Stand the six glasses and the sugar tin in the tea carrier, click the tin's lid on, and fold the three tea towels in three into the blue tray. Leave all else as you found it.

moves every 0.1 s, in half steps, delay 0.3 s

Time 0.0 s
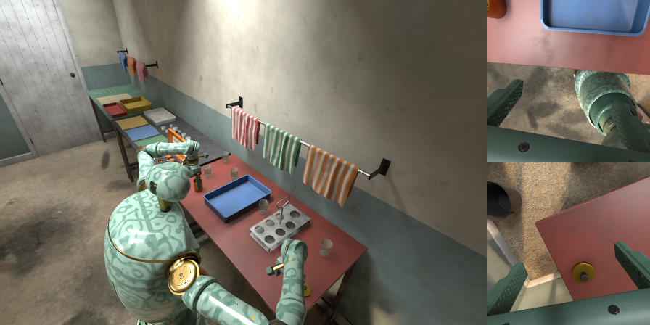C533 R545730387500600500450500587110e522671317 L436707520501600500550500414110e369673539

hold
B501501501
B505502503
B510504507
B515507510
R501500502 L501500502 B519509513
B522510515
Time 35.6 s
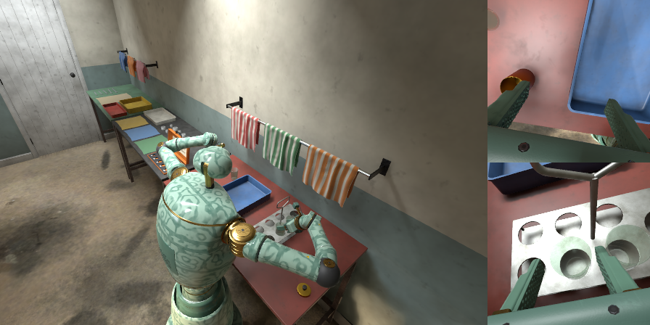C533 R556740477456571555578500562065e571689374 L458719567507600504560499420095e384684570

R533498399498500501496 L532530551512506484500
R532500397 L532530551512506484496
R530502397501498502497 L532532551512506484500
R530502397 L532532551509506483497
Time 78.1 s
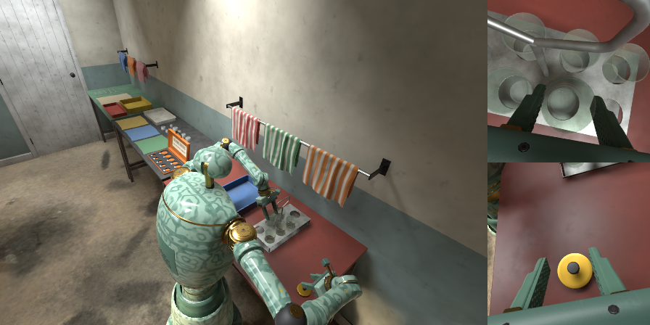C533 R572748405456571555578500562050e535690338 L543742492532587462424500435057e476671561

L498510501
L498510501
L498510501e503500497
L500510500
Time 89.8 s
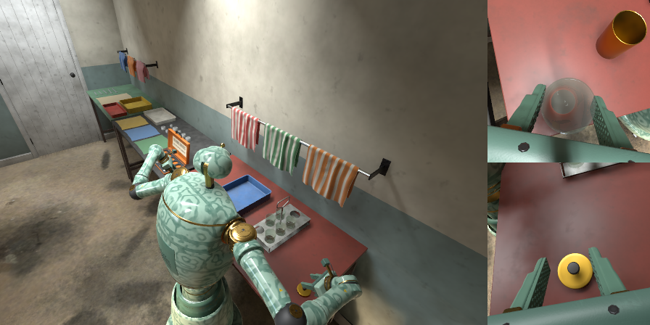C533 R572748405456571555578500562050e535690338 L393741590548587512524500403057e356722517

L575464522502508499500
L587470527502510499500e517482564
L593472527501512498500e523480570
L595474526499512498500e525474570
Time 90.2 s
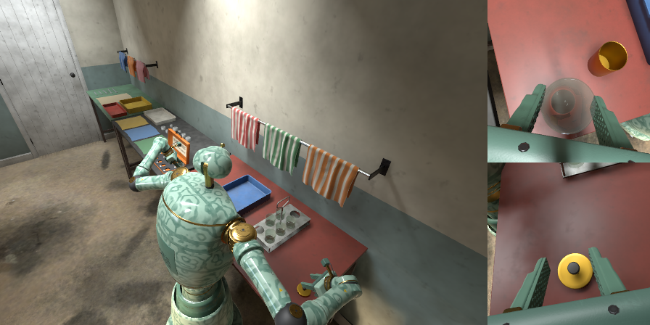C533 R572748405456571555578500562050e535690338 L403730594549587509520499402057e355714525

L595474524500510500500e529470571
L594476516502512499500e531474564
L592482502502514499500
L586488481501516498500
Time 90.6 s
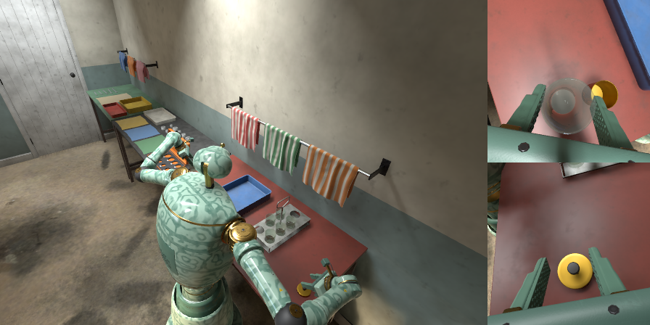C533 R572748405456571555578500562050e535690338 L423725599550587505512499401057e359709539

L582494461501520498500
L579498443499522498500
L576502432499524498500e517490522
L574504426499524498500e519492523
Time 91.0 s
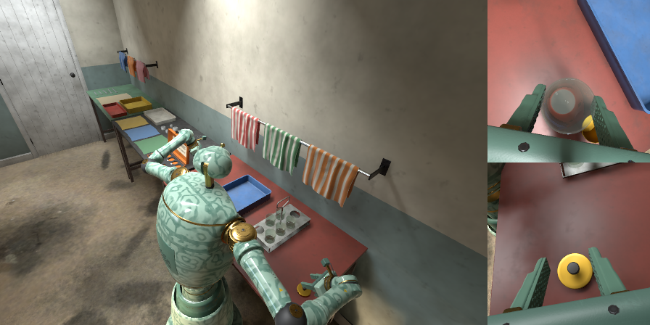C533 R572748405456571555578500562050e535690338 L442722598550587500501500400057e365702551

L574504426499524498500e525480530
L574504426500524500500e534470536
L576504426500524500500
L576502426499524498500
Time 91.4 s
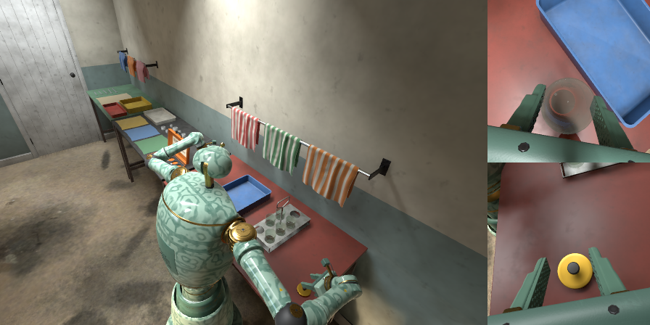C533 R572748405456571555578500562050e535690338 L459722583550586492484500401057e369699557

L572504425499524498500
L569504423499524498500
L567506422499524498500
L561506417499522498500
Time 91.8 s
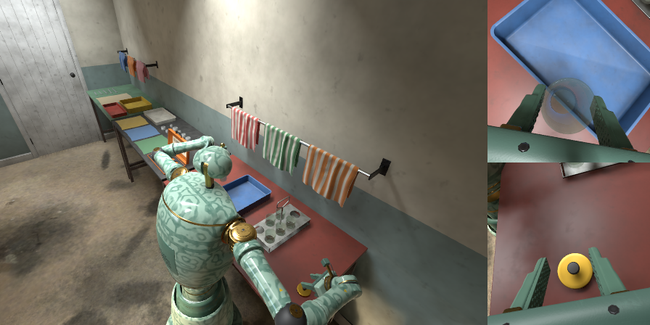C533 R572748405456571555578500562050e535690338 L475723568547587483467500406057e377691565

L553504411499520498500e571458527
L548504409499520498500e574458526
L546504407499520498500e581456522
L545506405499518498500
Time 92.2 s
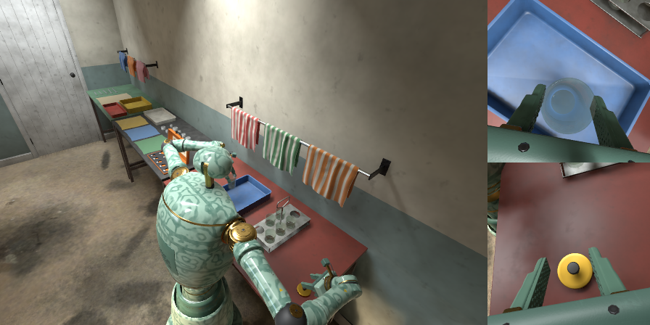C533 R572748405456571555578500562050e535690338 L489725551544587476452500412057e391682573

L543506406499518498500
L543506404499520498500
L545504405499520498500
L546504407499518498500
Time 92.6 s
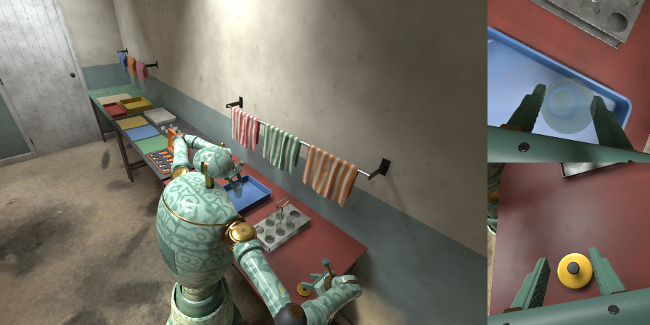C533 R572748405456571555578500562050e535690338 L499727531540587470440500420057e409673578

L546506409499518498500e615470479
L544508414499516498500e609478472
L543510421499512498500e601488468
L541514427499508498500
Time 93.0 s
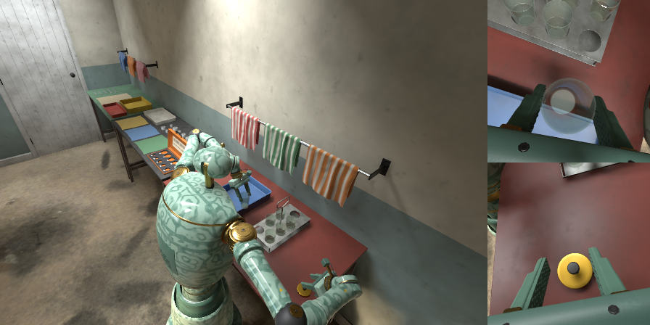C533 R572748405456571555578500562050e535690338 L508728511535587465430500429057e433667578

L542516436
L541518440
L540518444
L536516452
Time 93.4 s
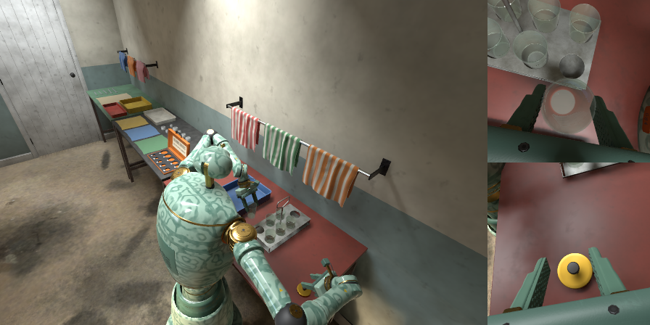C533 R572748405456571555578500562050e535690338 L517732494532587462424500435057e455663571

L530514460
L521510473
L514506483
L506500492
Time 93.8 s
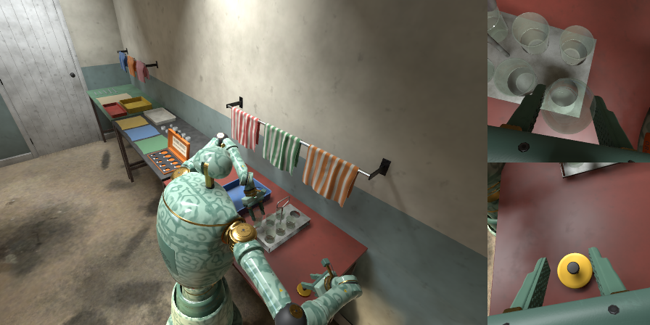C533 R572748405456571555578500562050e535690338 L525736483532587462424500435057e470664563

L501498498
hold
hold
L500500500
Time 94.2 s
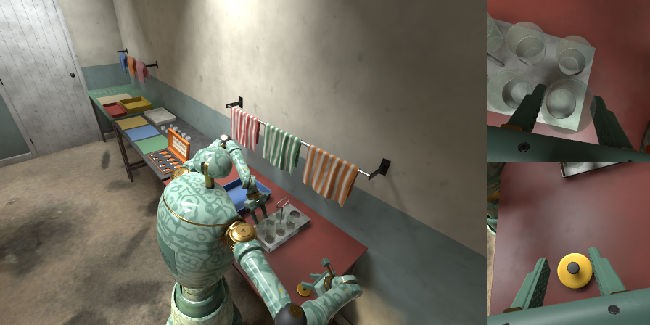C533 R572748405456571555578500562050e535690338 L527737479533586462424500435057e475665560

L500502500
L498506501
L499508502
L499510502
L498510501
L498510501
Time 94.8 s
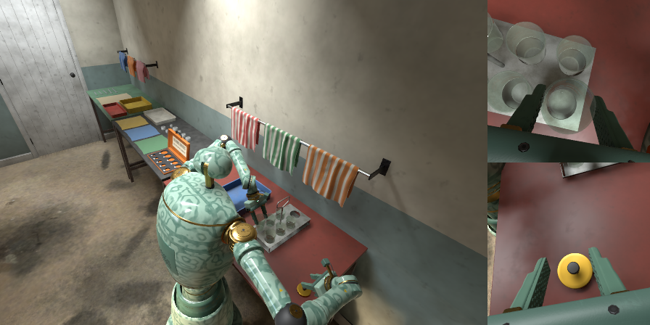C533 R572748405456571555578500562050e535690338 L527738479533586462424500435057e475666560

L500510500
L500510500
L498510501
L498510501
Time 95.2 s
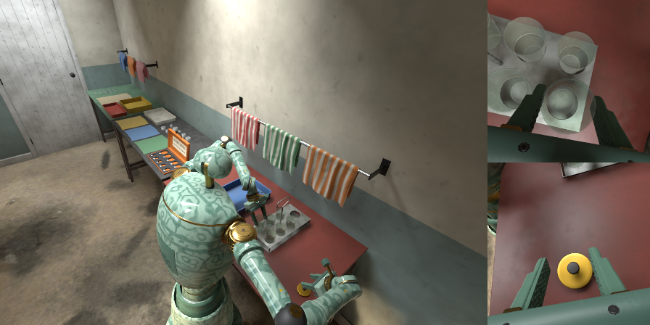C533 R572748405456571555578500562050e535690338 L527740480533586462424500435057e476668560

L498510501
L499510498
L499510498
L500510500
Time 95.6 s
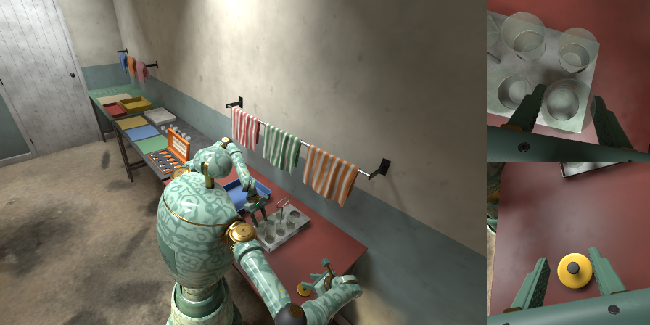C533 R572748405456571555578500562050e535690338 L527743480533586462424500435057e476669560

L498510501
L498510501
L498510501
L500510500
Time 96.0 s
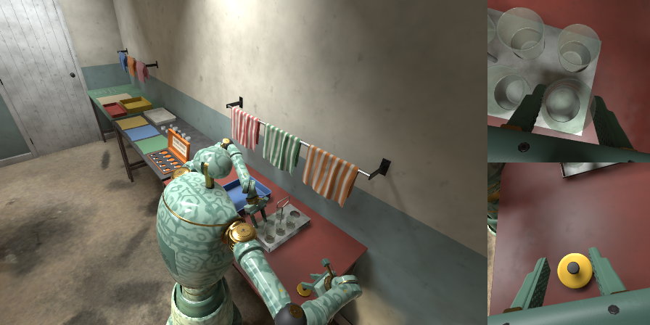C533 R572748405456571555578500562050e535690338 L527745480533586462424500435057e477671560

L500510500
L498510501
L498510501
L500510500
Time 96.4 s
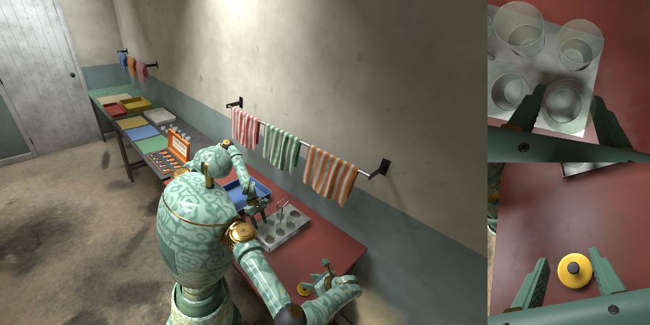C533 R572748405456571555578500562050e535690338 L527748480533586462424500435057e477673560

L499510498
L500498500
L498498499
hold
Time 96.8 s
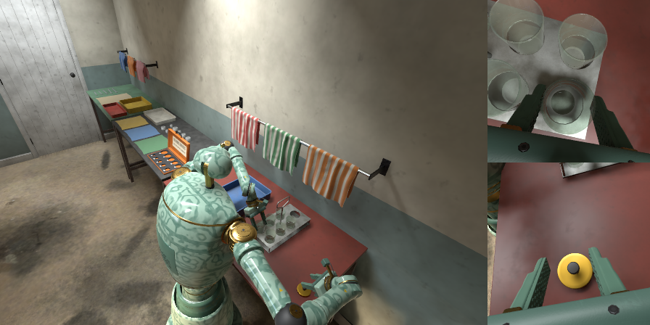C533 R572748405456571555578500562050e535690338 L527750480533586462424500435057e478675560

hold
L500498500
hold
L500498500500500500511
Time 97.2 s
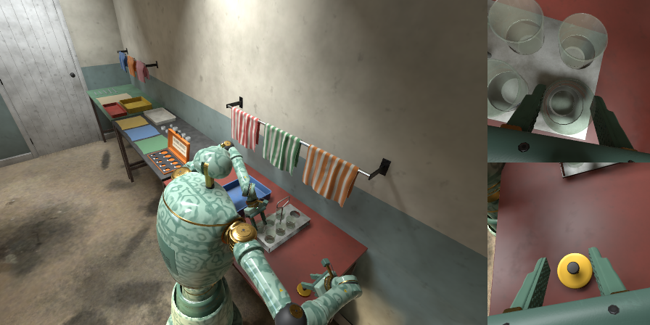C533 R572748405456571555578500562050e535690338 L527750480533586462424500435057e478675560

hold
L498500499
hold
hold
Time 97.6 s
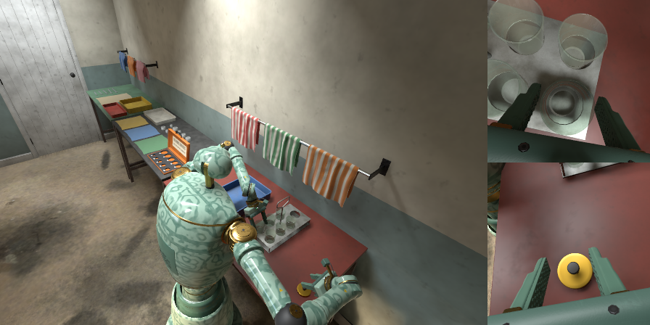C533 R572748405456571555578500562050e535690338 L527750480533586462424500435068e478675560

L500498500
L499492502
L497484505
L493470506
L491460511500500500505
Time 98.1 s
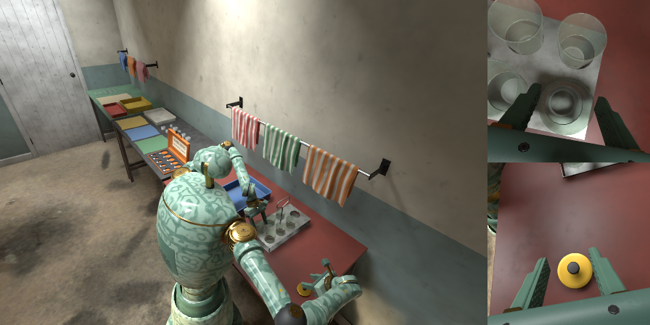C533 R572748405456571555578500562050e535690338 L527750480533586462424500435068e478675560

L485454521
L481452535500500500509
L474458553500498500500
L466468568500496500503
